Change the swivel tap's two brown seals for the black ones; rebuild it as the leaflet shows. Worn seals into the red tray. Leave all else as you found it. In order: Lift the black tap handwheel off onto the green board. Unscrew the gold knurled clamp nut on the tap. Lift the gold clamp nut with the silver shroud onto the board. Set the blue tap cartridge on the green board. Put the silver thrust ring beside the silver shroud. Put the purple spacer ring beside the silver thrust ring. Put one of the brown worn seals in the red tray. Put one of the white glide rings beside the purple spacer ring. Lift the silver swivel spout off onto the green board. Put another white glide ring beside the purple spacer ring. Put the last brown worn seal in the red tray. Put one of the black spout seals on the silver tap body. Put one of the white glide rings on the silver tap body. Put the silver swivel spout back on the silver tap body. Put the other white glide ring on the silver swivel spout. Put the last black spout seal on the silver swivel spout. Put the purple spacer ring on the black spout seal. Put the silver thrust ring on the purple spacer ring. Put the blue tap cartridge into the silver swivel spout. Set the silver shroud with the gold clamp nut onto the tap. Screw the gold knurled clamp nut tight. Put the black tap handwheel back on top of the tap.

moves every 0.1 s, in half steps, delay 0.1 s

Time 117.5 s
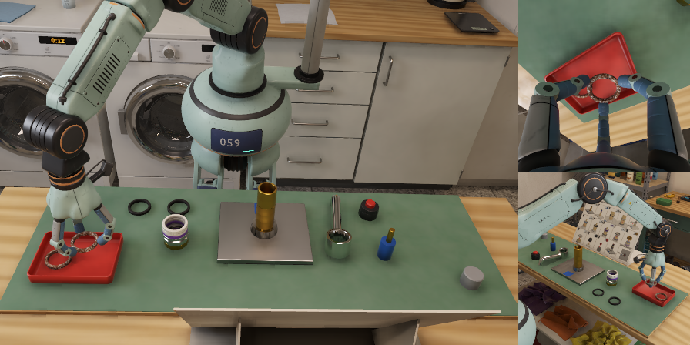C538 R424676409500600501552500414048t500468647i527516646m472516646e462568474

R496512499
hold
hold
R502500501
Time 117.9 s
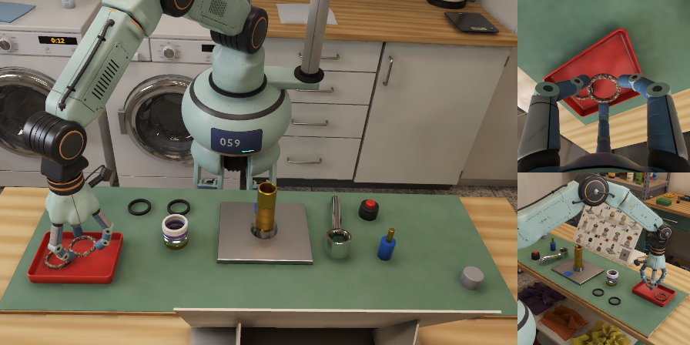C538 R423678409500600500551501414048t500468647i527516646m472516646e462570473

hold
Rm507494498
R502506501
R502516501
R503526499
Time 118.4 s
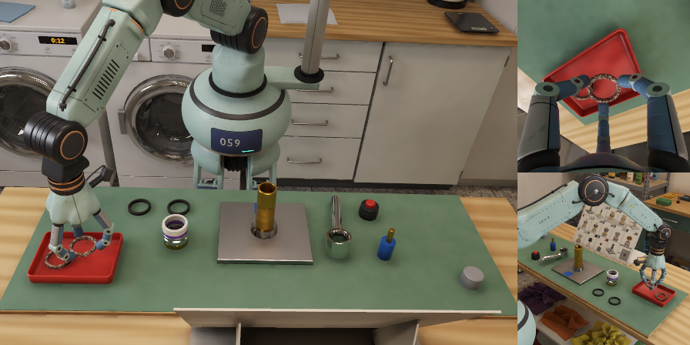C538 R423678409500600500551500414048t500468647i527516646m471516647e462570473

R503532499
R502530501
R500522500
R500512500
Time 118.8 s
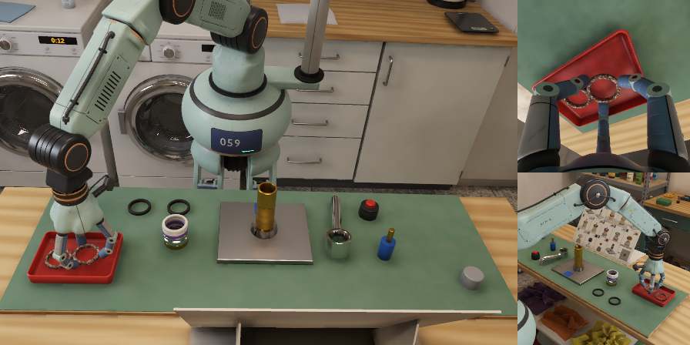C538 R424684409500600501551501414048t500468647i527516646m471516647e461574471

R500504500
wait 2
Rt500503499i497498499m504497499
Rt500501500i499500500m501500500
Rt500498500i502501500m498501500
Rt500496500i504502500m496502500
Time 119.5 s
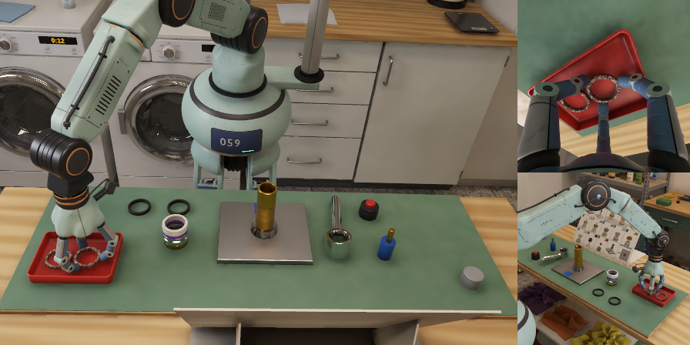C538 R424686409500600500551501414050t500468647i528517646m471517647e461574471

hold
Rt500497500m498501500
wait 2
Ri501500500
hold
R500494500
